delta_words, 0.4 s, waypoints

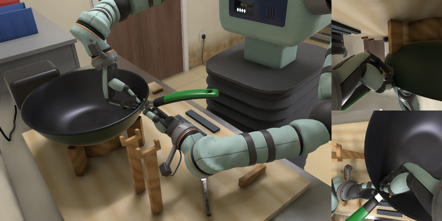R -99 380 602, 83 46 -31, -51 86 -8, 0, tips 12 34 104, 18 41 105, 3 39 105. L -82 390 601, -77 -54 34, -7 -47 -88, 1, tips 15 -29 91, 16 -48 92, 5 -37 62. Base. Camera 1397, -4 56 83, 100 7 0

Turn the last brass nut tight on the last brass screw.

R right 1 down 1 near 1 open 1t501506498i500496499m500500500 L left 1 down 1 away 2 tipnear 11 ccw 5 tipleft 6 close 1t500498498i500504499m500500500 B500500500
